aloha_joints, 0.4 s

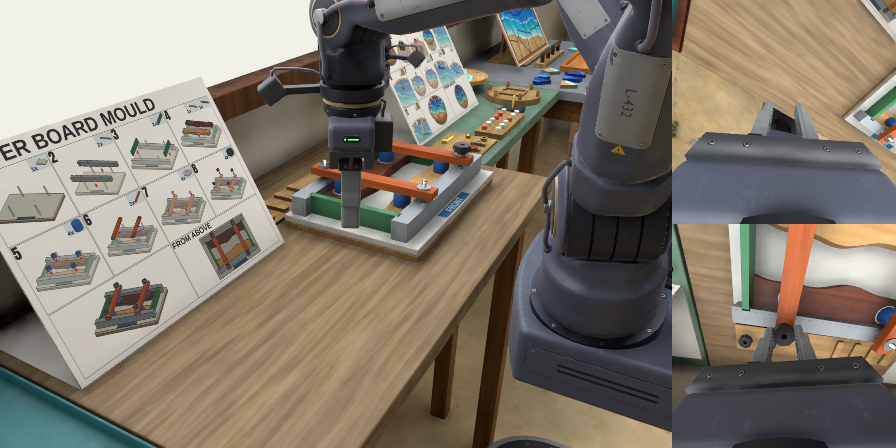R joints -14 43 -18 74 -9 64 170, 566 -215 110, 0 0 -100, -24 97 0, 29. L joints -75 -12 -71 116 -33 73 44, 331 298 192, 0 0 -100, 48 -88 0, 31. Torso joints 449. Base. Camera 5 892 515, 45 -77 -45, -86 -50 0
[-1.301, -0.209, -1.232, 2.020, -0.573, 1.272, 0.776, 0.28, -0.239, 0.756, -0.315, 1.299, -0.156, 1.121, 2.972, 0.26, 0.449, 0.000, 0.000, 0.000]

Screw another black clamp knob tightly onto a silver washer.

[-1.300, -0.210, -1.231, 2.021, -0.574, 1.272, 0.777, 0.28, -0.223, 0.747, -0.288, 1.307, -0.173, 1.110, 2.874, 0.40, 0.449, 0.000, 0.000, 0.000]
